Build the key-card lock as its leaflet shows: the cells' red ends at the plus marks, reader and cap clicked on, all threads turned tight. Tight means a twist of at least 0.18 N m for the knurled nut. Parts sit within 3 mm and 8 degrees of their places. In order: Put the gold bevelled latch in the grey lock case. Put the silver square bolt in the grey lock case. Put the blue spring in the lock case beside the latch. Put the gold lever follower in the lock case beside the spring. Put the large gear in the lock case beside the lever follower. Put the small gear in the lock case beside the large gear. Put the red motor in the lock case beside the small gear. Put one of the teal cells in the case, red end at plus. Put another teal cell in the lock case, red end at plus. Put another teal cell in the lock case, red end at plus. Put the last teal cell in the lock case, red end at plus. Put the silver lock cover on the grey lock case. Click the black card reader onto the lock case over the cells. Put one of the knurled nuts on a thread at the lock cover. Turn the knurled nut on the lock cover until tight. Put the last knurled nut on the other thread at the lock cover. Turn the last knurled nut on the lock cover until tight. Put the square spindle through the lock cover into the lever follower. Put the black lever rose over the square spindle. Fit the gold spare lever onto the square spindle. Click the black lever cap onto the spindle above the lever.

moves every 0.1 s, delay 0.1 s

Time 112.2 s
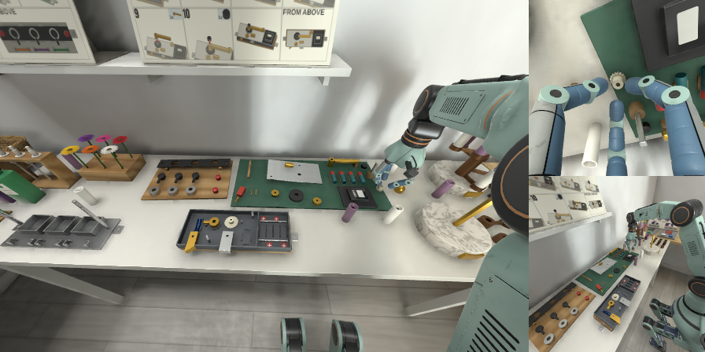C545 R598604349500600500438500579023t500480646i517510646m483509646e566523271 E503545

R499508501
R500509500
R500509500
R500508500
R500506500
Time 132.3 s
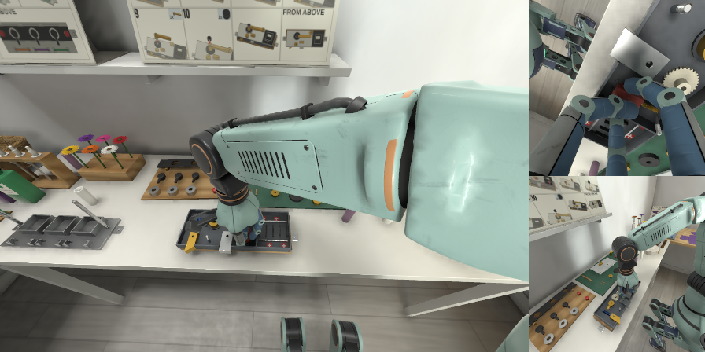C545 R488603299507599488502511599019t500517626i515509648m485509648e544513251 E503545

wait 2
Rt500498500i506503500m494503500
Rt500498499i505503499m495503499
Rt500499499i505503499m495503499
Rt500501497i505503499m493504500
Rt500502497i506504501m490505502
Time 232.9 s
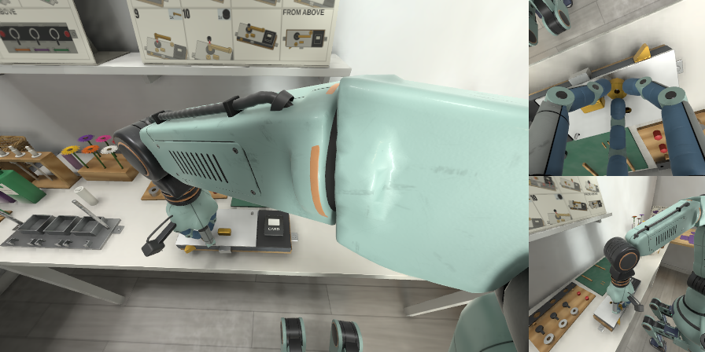C545 R465597299500600500457500590017t500484647i515508647m487509647e536515254 E503545

R501504500500557499500m499496500
R501504500500557499500t500500499
R501504500500557499500i497501499
R501504500500557499500
R501504499500558500500
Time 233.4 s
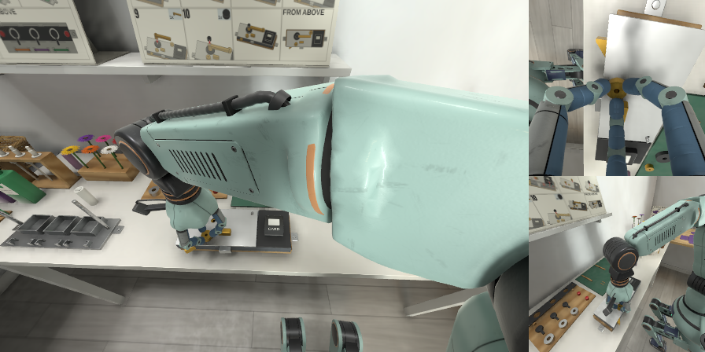C545 R465597300500600499557501582017t500483647i515507646m486507647e536515254 E503545

R501504499500557500500t500502500i497501500
R500504499500557499500t500503499i496499499m504498499
R500504499500557499500t500506498i493497497m508496497
R500503499500554499500
R500498500500534499500i493498497m506496497
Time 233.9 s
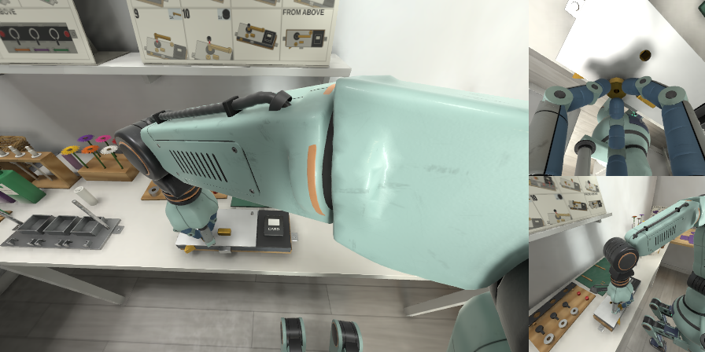C545 R465597300500600499600500491015t500484646i515506646m487507646e536515254 E503545

R500493500500513500500m506496497
R500493500i494498498
Rt500496502i503502502m497502501
hold
hold
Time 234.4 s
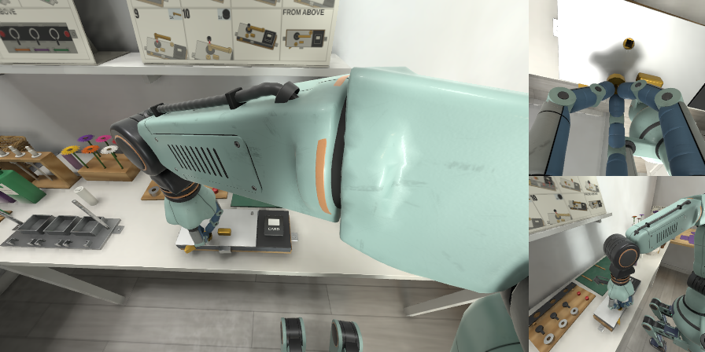C545 R466595299500600499596500471009t500486646i510506645m490506645e536515253 E503545

Rt500499500
hold
hold
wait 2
R500500500500476500500
R499500500500453500500
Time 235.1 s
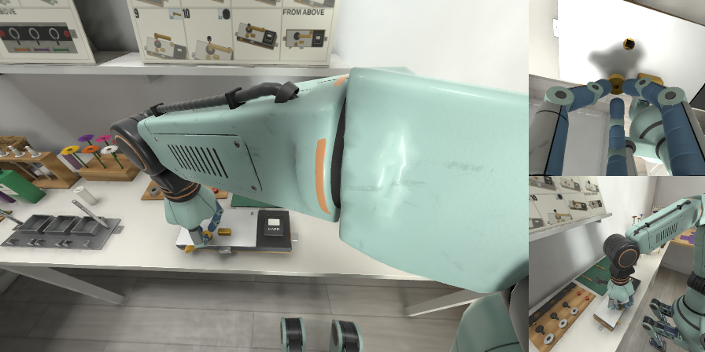C545 R465595299500600499599500485015t500484646i514508646m486508647e536515253 E503545

R499500500500445500500
R500500500500444500500
R500500500500444500500
R500500500499444500500
R500501500499444500500
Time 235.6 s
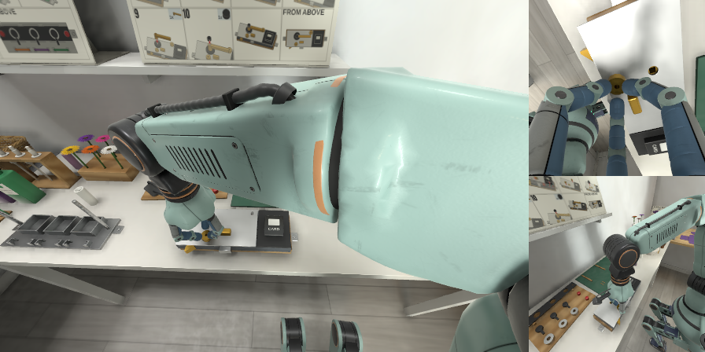C545 R465595299501600499562500578015t500484646i514508646m486508647e536515253 E503545

R500501500500444501500
R500500500500444501500
R500500500500444500500
R500501500500445500500
R500501500499444500500
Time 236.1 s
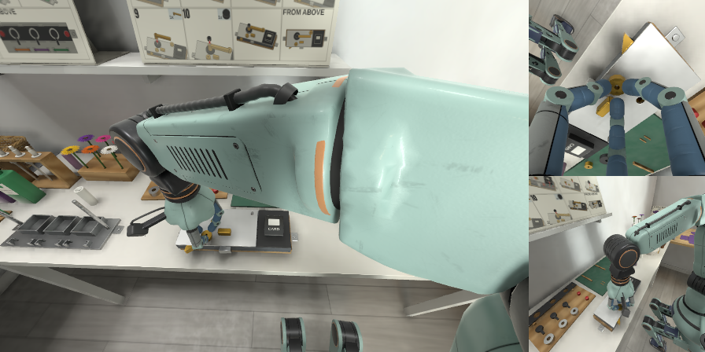C545 R465595299500600500463500593015t500484646i514508646m486508647e536515253 E503545

R500500500499444500500
R500500500500444500500
R500500500500444500500
R500501500500444500500
R500501500500444500500
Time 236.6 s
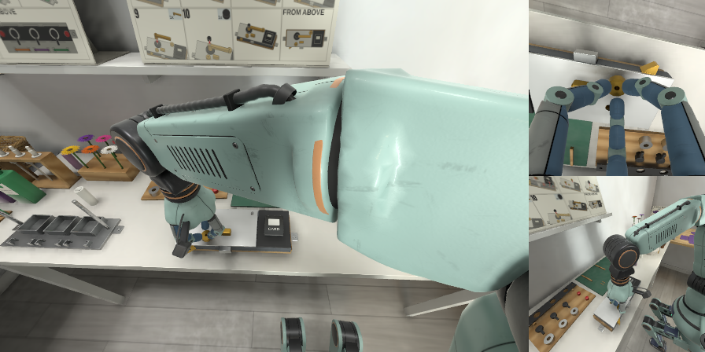C545 R465595299500600499401500514015t500484646i514508646m486508647e536515253 E503545

R500500500500443500500
R500500500500444500500
R500501500500444500500
R500501499500444500500
R500500499500444500500
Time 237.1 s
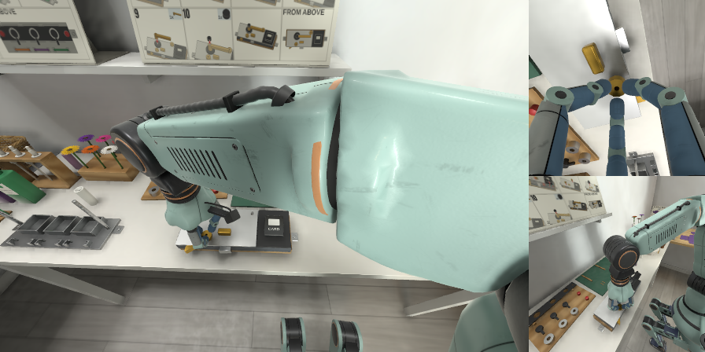C545 R465596299500600500440500420015t500484646i514508646m486508647e536515253 E503545

R500500500500445500500
R500501500499444500500
R500501500499444500500
R500501500500447501500
R500504500500467501500
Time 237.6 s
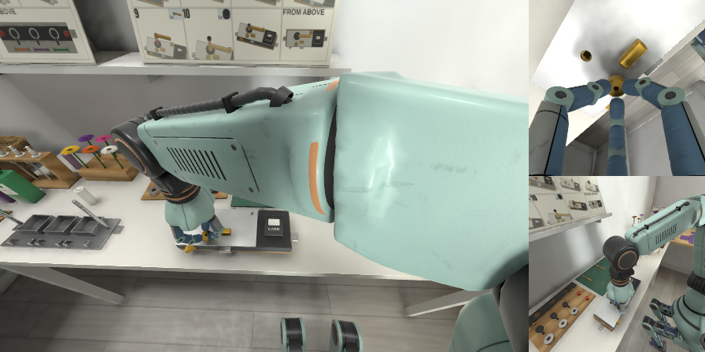C545 R465596299500600499537499407015t500484646i514508646m486508647e536515253 E503545

R501506500500492500500
R500505500500522500500
R500504500500545500500
R500504500500555499500m500499500
R500504500500557499500t500499501
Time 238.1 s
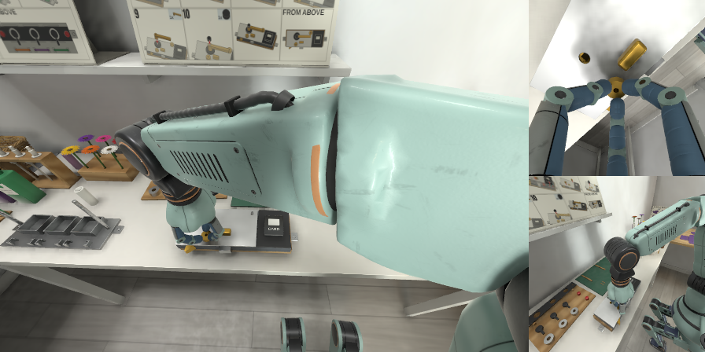C545 R465597299500600499494499400015t500485646i513508646m486509647e536515253 E503545

R500504500500557499500i501501501
R501504500500558500500
R501504500500558500500
R501504500500558500500
R500504500499557499500
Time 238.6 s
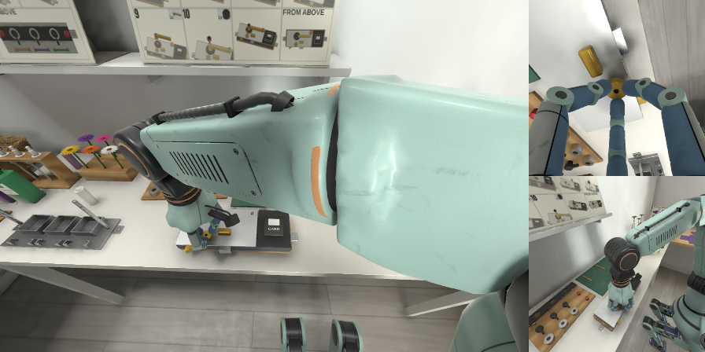C545 R465597299500600500410500456015t500485646i513508646m486509647e536515253 E503545

R500504500499557499500t500498501m500498500
R500504500500557500500i502500502
R501504500500557500500m500497500
R501504500500557500500
R500504500500558499500i502500501
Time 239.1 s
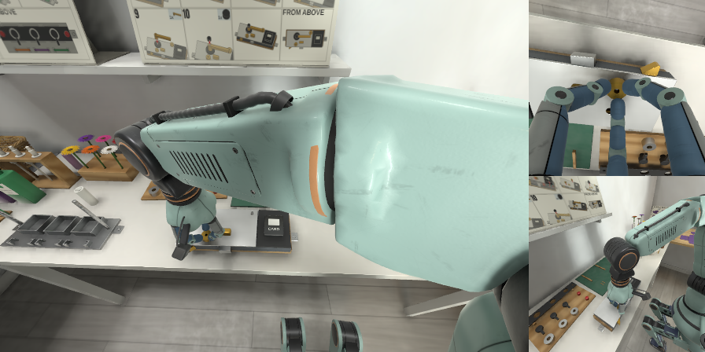C545 R465597300500600500417500556016t500484647i513508647m486509647e536515253 E503545

R500504499500558499500m500496500
R500504499500558500500
R501504499500557500500m500496499
R501504499499556500500
R500504499499558500500m500495499
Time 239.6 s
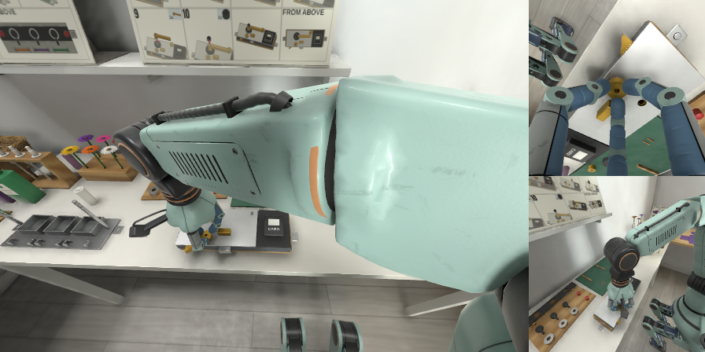C545 R465597300500600500508500600017t500483647i514508647m487509647e536515253 E503545

R500504499500558499500t500501500
R500504499500557499500
R499504499500557500500
R500504500500558500500
R500504500500558500500i500502501m501499500
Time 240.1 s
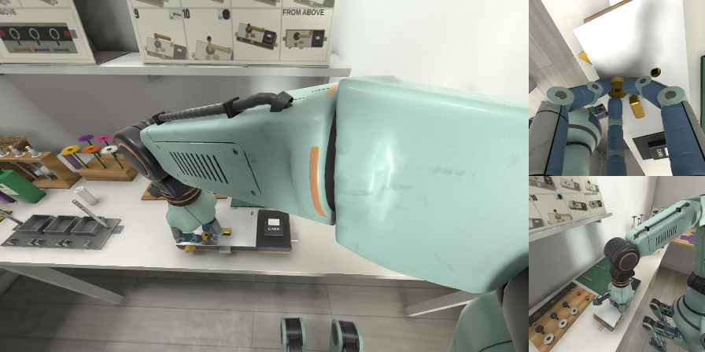C545 R465597299500600500591500542016t500483647i515507647m486505646e536515253 E503545

R500504500500558499500t500501499i500502500m501500500
R500503500499553499500
R500498500499533500500i499502500m501501500
R500492500500512500500
R500493500t500502500i498501500m500501500
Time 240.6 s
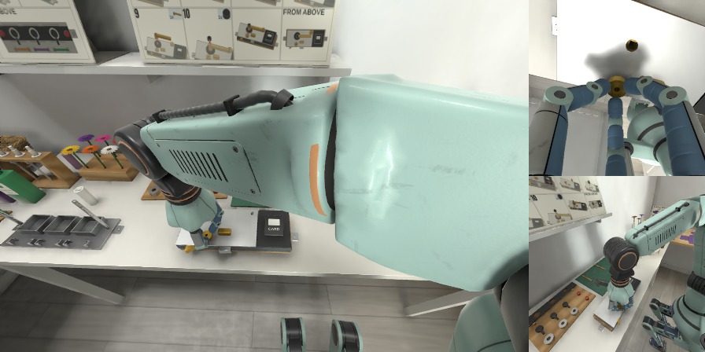C545 R465596299500600499596500472016t500484646i515509647m486506646e536515253 E503545

R500497500t500501500i499499500m500502500
Rt500500501
Rt500499500
R500500500500497500500
R500500500500477500500
R500500500500456500500
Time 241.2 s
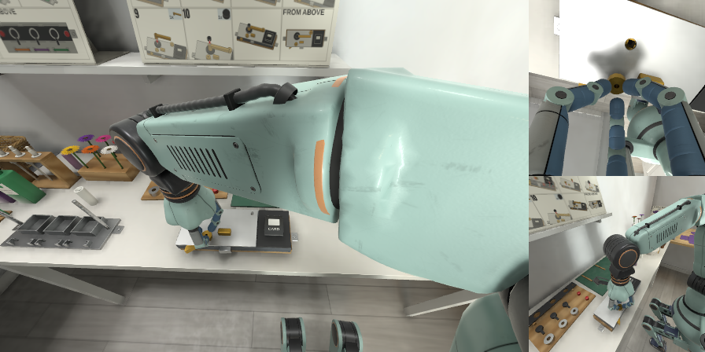C545 R465595299500600499599500486016t500484647i514508647m487508646e536515253 E503545

R500500500500446500500
R500501500500444500500
R500501500500444500500
R500501500499445500500
R500500500499444500500
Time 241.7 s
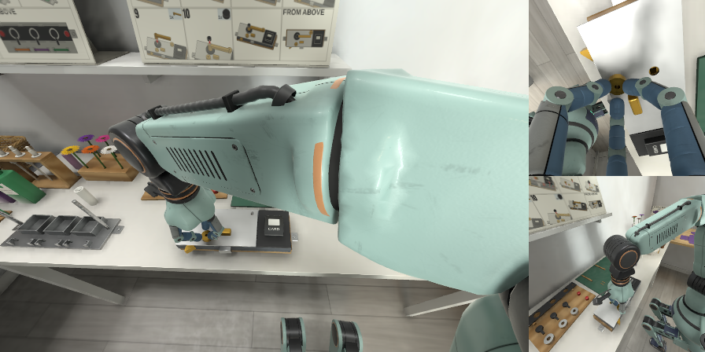C545 R465595299500600500563500578016t500484646i514508647m487508646e536515253 E503545

R500500501499444501500
R500500500500444501500
R500501500500444500500
R500501500500444500500
R500501500500444500500
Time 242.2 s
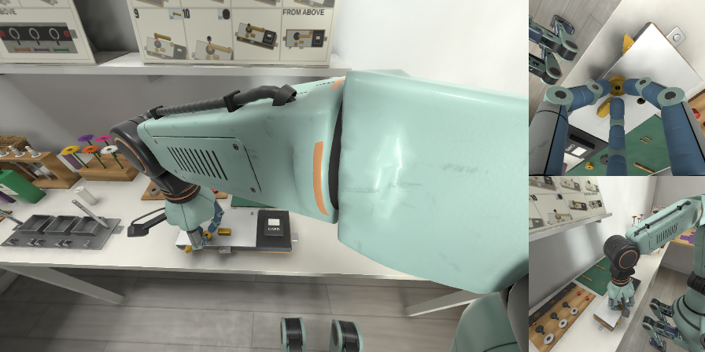C545 R465596299500600500463500593016t500484646i514508647m487508646e536515253 E503545

R500500500500444500500
R500500500500443500500
R500500500499444500500
R500501500499445500500
R500501500500443500500
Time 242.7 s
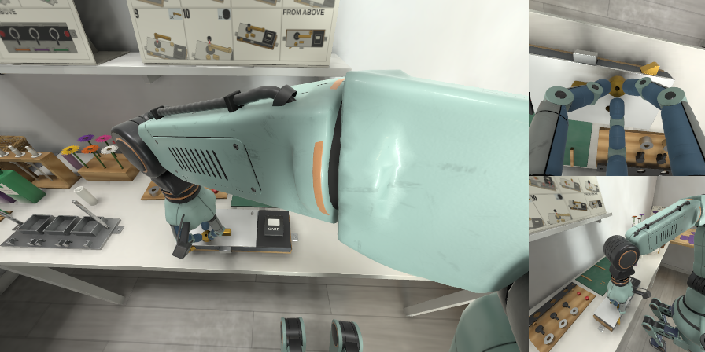C545 R465596299500600499401500515016t500484646i514508647m487508646e536515253 E503545

R500501500500443500500
R500500500500444500500
R500500500500445500500
R500500500500444500500
R500501500500444500500
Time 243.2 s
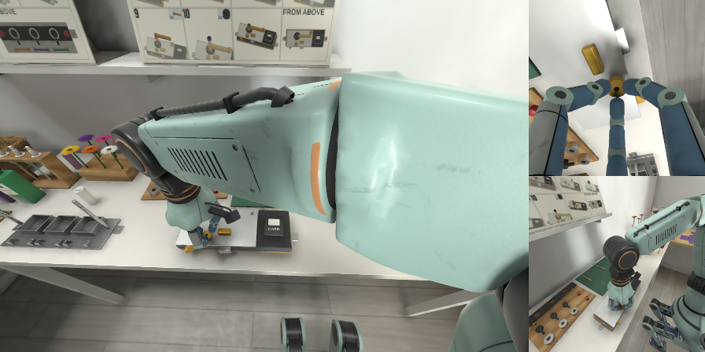C545 R465596299500600499439500421016t500484646i514508647m487508646e536515253 E503545

R500501500500444500500
R500500500500444500500
R500500500499444501500
R500501500499448501500
R500504500500467500500
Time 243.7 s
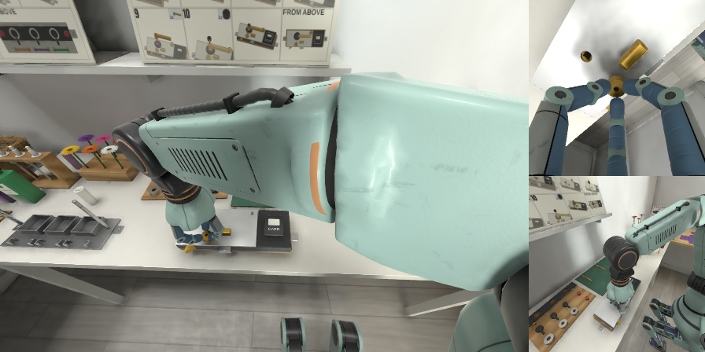C545 R465596299500600499537499407016t500484646i514508647m487508646e536515253 E503545

R500507500501493500500
R500505500500522500500
R500505500500545500500
R500505500500555499500m499500501
R500505500500557499500t500500501
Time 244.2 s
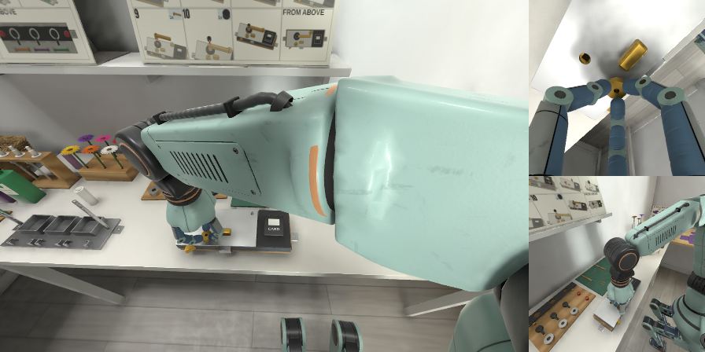C545 R465597300500600500494500400016t500484646i514508647m487508646e536515254 E503545

R500505500500557500500
R500505500500557500500
R500505500499558499500m498499502
R500505500499557499500
R500505500500557500500i499500499
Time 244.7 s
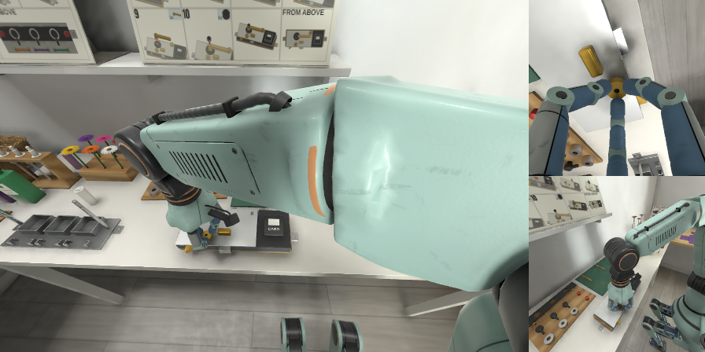C545 R465597300500600500410500456015t500485647i514508647m487509646e536515254 E503545

R500505499500558500500m498498501
R500505499499558499500t500499500
R500505500499558499500t500499501
R500505500500558500500m498498501
R501505499500557500500t500499501
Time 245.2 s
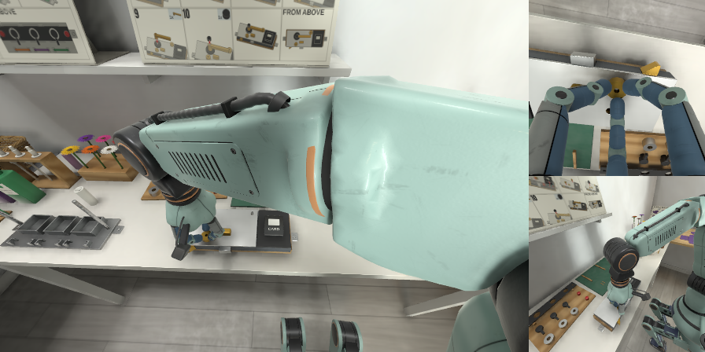C545 R465597300500600500417500556015t500485647i514508646m487508646e536515254 E503545

R500505499499558500500m497498501
R500505500499557500500t500498500i499499500
R500505500500557500500
R500505499500557500500
R500504499500558500500t500498501
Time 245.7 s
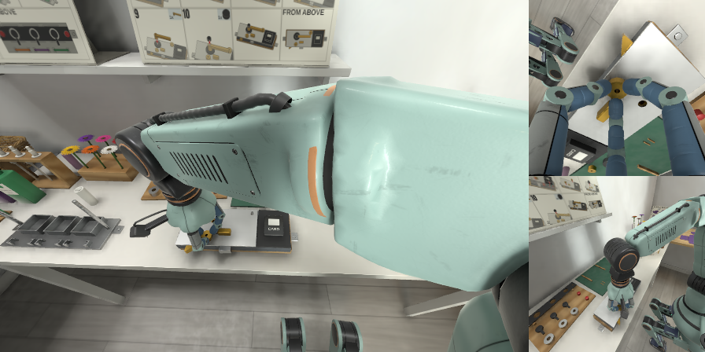C545 R465597300500600500508500600017t500484646i514508646m484508647e536515254 E503545

R500504500500557499500
R500504500500557499500m500498500
R500504500500558500500m501499500
R500504500500558500500m502499499
R500504499500557500500t500501500i497501501
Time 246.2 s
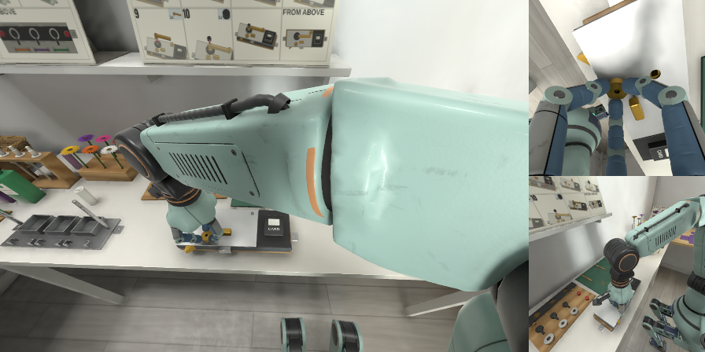C545 R465598300500600500591500542019t500482647i515507646m484508648e536515254 E503545

R500504499500557500500i497502501m503499499
R500503499500553500500t500502500
R500498499499535500500m503499499
R500493499t500503499i497503500m504499498
R500493500i496503500
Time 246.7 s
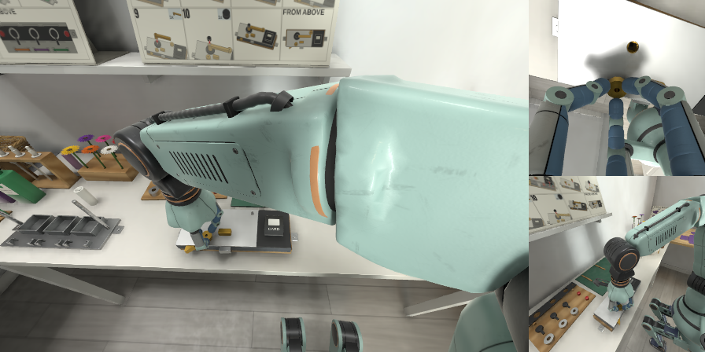C545 R465596299500600499596500472015t500484647i513508647m486507647e536515253 E503545

R500496500500501500500t500501500i499500500m500501500
Ri501499500
Rt500499500
R500500500500496500500i502499499
R500501500500477500500
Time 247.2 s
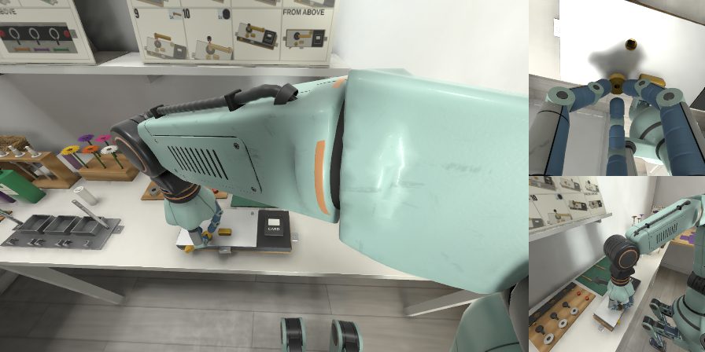C545 R465595299500600499596500474015t500484647i513508647m487508646e536515253 E503545

R500501500500456500500i501500500
R500500500500446500500
R500500500500444500500
R500501500500444500500
R500501500500444500500
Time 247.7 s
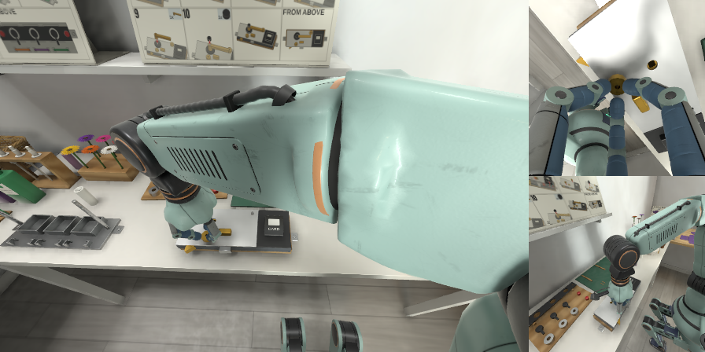C545 R465596299500600500578500563016t500484647i514508647m487508646e536515253 E503545

R500500500500444500500
R500500500499444500500
R500501500499443500500
R500501500500444500500
R500500500500445500500
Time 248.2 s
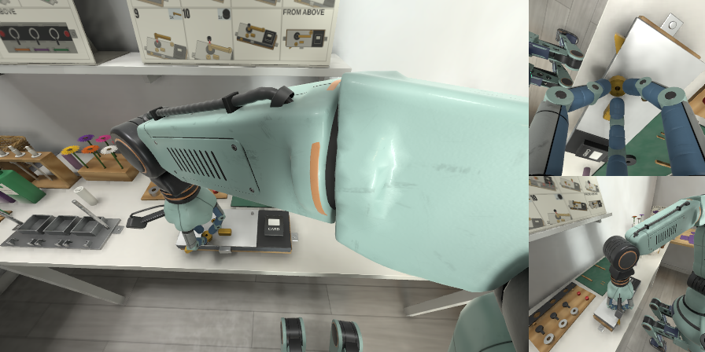C545 R465596299500600500483500599016t500484647i514508647m487508646e536515253 E503545

R500500500499445500500
R500501500499444500500
R500501500500443501500
R500500500500444501500
R500500500500444500500
